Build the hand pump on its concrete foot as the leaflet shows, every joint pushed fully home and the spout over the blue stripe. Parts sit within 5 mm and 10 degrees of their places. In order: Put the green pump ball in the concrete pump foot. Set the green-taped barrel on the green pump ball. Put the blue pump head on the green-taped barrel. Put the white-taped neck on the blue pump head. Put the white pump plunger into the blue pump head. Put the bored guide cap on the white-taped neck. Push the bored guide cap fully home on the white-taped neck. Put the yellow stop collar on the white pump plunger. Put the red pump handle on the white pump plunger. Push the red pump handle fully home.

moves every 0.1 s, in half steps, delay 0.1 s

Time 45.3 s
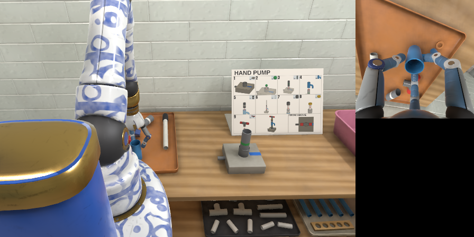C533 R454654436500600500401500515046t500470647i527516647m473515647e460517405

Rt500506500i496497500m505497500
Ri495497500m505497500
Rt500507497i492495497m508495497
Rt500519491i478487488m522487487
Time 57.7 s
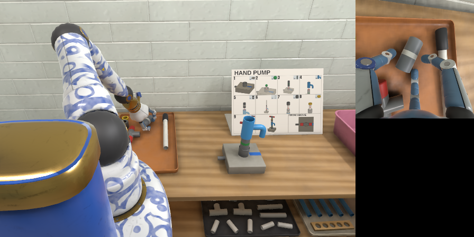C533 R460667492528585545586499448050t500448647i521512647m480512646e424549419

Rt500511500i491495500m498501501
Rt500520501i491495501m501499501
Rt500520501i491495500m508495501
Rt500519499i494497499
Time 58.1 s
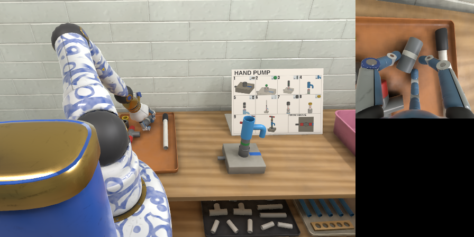C533 R460667492528585545586500448035t500462648i515508648m480511647e424549419

Rt500519497i494496498
Rt500522496i492493497
Rt500519496i489489495m504494499
Ri488485493m504492498
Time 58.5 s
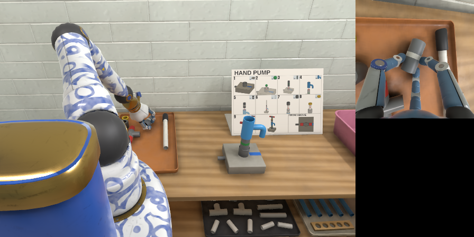C533 R460667492528585546586500448030t500470650i513512649m483514649e424549419

Rt500516495i488481490m504490497
Ri489478490
hold
hold
R500482500
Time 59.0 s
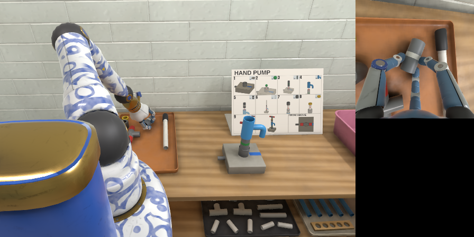C533 R460667492528585545586500448029t500468650i512510649m483512649e424549419

R504458498497498499500
R519428488496490491500i497495497
R538406478492480484500i496492495
R557402467487474475500i496489494
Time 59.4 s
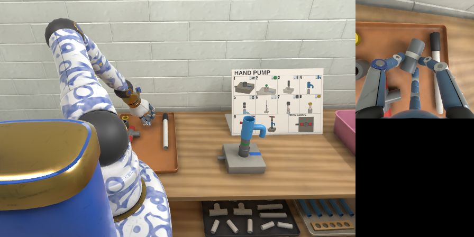C533 R462659491528585545587497451029t500468650i512510649m483512649e422544415

R567406460483470471500i494485493
R572412457480466465500i491480491m505491497
R578420454478462464500i491479491
R575432458475460463500
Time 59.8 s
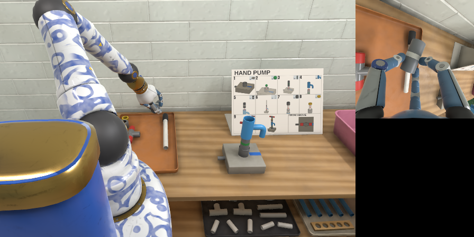C533 R477637483536583543593471477030t500468650i513510648m483512649e424527405

R570440461474460462500
R566448462471460461500
R563452464471462461500
R561456465470462462500
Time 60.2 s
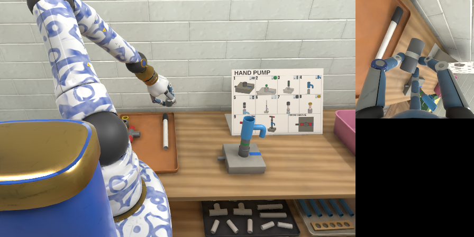C533 R490626475544580541586449507029t500468650i513509648m484512649e425522401

R557460467469462464500
R557464467469464464500
R557468467468464462500
R555470468466464463500
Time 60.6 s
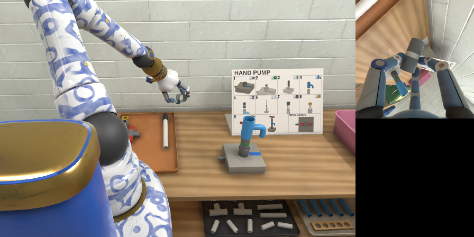C533 R504616467555575537559433546029t500468650i513509648m484511649e425519398

R555472468465466466500
R558474464463468467500
R557476462462468465500
R559478461461468466500
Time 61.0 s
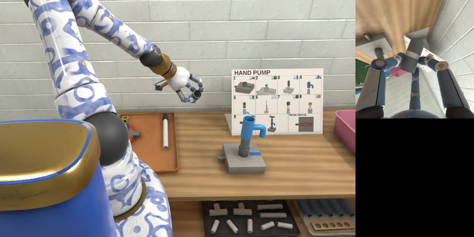C533 R515611461563570535531437571029t500468650i513509648m484511649e426518397

R563480460461468466500
R569484454460470469500
R574484452459472467500
R584488444460474469500
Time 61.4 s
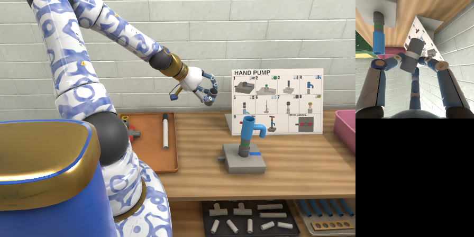C533 R529607452571563532498457590029t500468650i513509648m484511649e427520399

R589492442461474471500
R590500439462478474500
R586504443469482478500
R562506458479488486500
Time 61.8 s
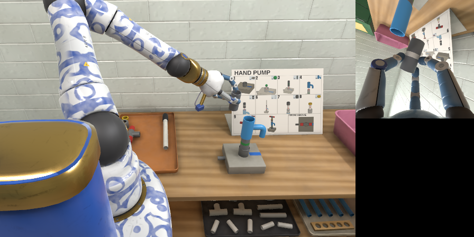C533 R550605439578555528472491596029t500468650i513509648m484511649e435527410

R538506474487494491500
R516504487
hold
hold
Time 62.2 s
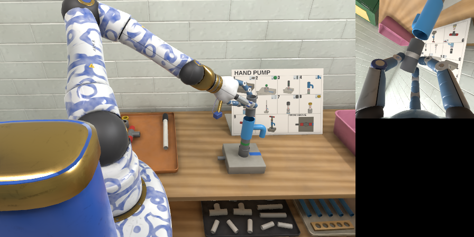C533 R557606434580553527467501595029t500468650i513509648m484511649e438531414

hold
R501500497504500503500
R503502492507500505500e519482493
R504510489510500506500
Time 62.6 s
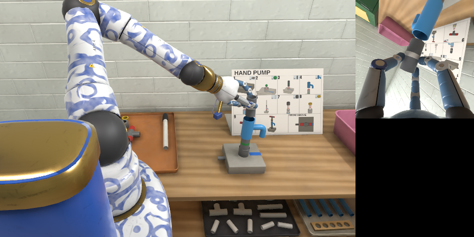C533 R557606434579554528468498595029t500468650i513509648m484511649e438530414

R502516495511500508500
R501520497
R499524498
R497540499
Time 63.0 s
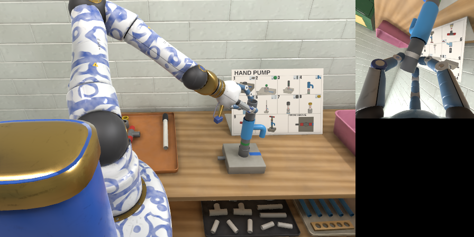C533 R558610432577555531468492594029t500468650i513509648m484511649e442529414

R496552502
R498536501
R500512500i498496499
R503494501499498503500i501493501m506493497
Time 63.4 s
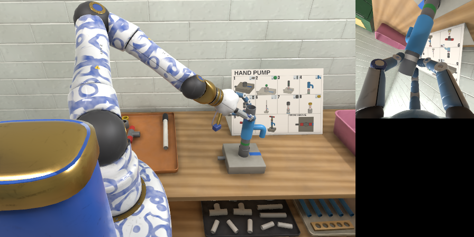C533 R557617432578555531468492594028t500467650i509509646m482511649e442536419

R504484500i503490501
R502486499i503486500m506491497
Ri501483498m504490497
R500492500i497482494
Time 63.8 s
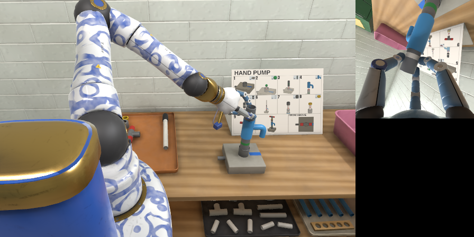C533 R557615432576556532467492594028t500468650i513509649m485512649e443533417

hold
Rt500514496i497498498m503494498
R499496498t500505499i499500500m501498500
R500498500t500499500i500500501m499500500
Ri501500501m498500500
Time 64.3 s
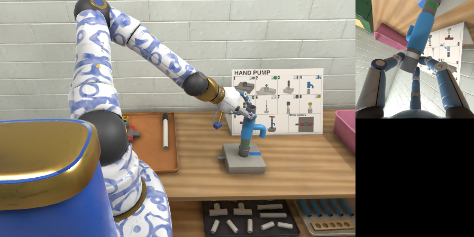C533 R557615433577556532467491594031t500466650i514510650m485513650e443533417

R500500500t500498500i501500500m497500500
Rt500498499i502500499m497501499
Rt500497499i506502499m494502499
Rt500496497i515507497m490504498
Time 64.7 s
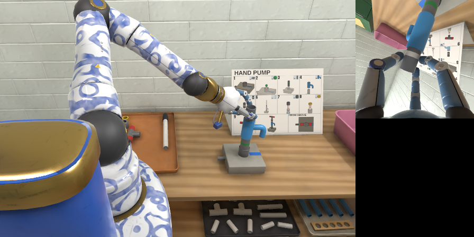C533 R557615433577556532467492594036t500463650i516511649m482513649e443533417

R499496498t500494497i517508497m487505498
R488484495t500491498i516508498m486506499
R471470492t500495499i509505499
R448458504496496506500t500500499
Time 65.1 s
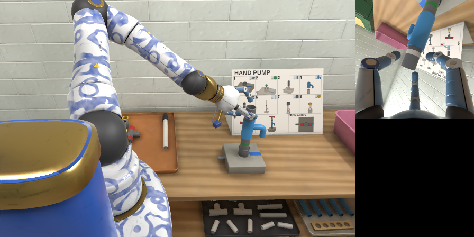C533 R555612432577556532467492594065t500455647i534519646m467519647e440530414

R430456517490492516500t500504499i501501500m498501499
R421474535486484530500t500504500
R424498549484476539500
R437504554487472536500
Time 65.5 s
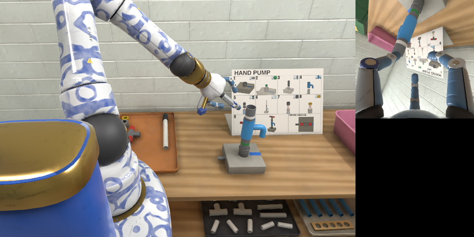C533 R538608438561572533459493591064t500459647i535520646m466520646e446508392

R446502549492470529500t500501500
R448504544494470523500
R442508549495464521500
R426522562497452517500
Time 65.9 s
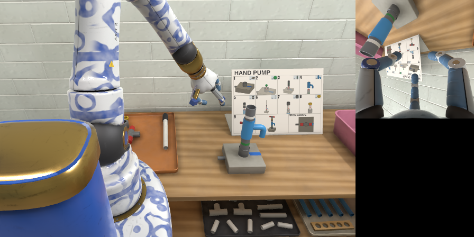C533 R526609448540583539441490580064t500460647i535520646m465520646e468500377

R416534569497444508500
R412544574496442497500
R412550574493442490500
R412558571486444485500
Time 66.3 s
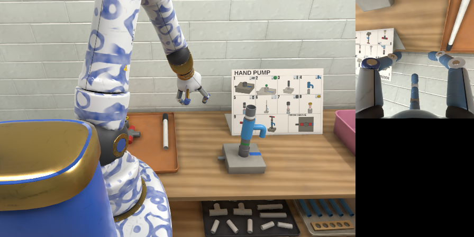C533 R510616461524584548417493555064t500460647i535520646m465520646e474502379

R418562568477448485500e495542574
R422566568469452491500e517552574
R429570563461458497500e542566575
R435572557455464505500e556586579
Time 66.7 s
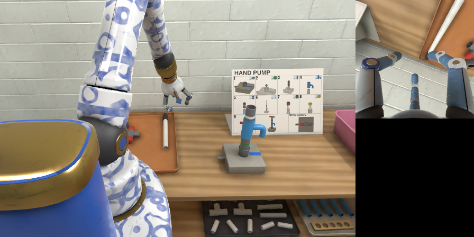C533 R493630475516591538403508521064t500460647i535520646m465520646e474511395

R445574550454470512500
R452580542456476515500
R464572531466482513500
R476554519480488510500
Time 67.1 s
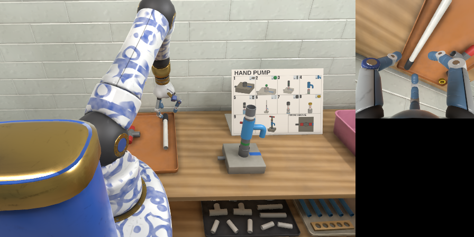C533 R481648485503600506400503497064t500460647i535520646m465520646e485537415

R489530510492494506500
R497512504
hold
hold
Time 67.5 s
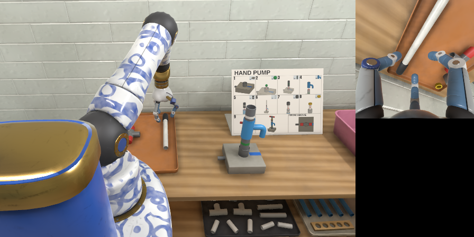C533 R479652486500600502400500494064t500460647i535520646m465520646e486543418

R502498499500500500500
hold
hold
Rt500508500i489493500m511493500
hold
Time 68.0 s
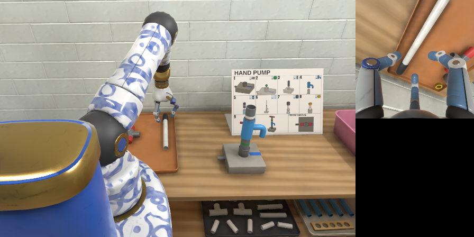C533 R479652486500600502400500494063t500460647i535520646m466520646e486543418

Ri490494500m510494500
hold
Rm502499500
hold
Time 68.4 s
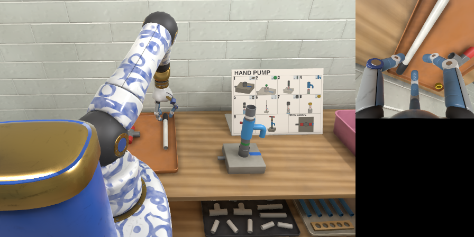C533 R479652486500600502400500494041t500468647i524513647m476513646e486543418

hold
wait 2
R496512502
R496528504
R496544504
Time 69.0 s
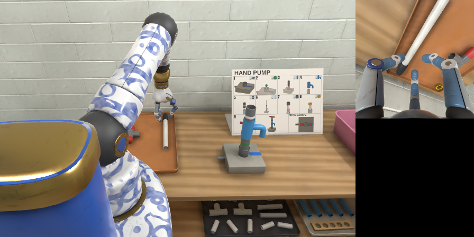C533 R479654486500600502400500494040t500468647i523513646m477513646e485543418

R497554504
R498556501
R498548501
R501534502
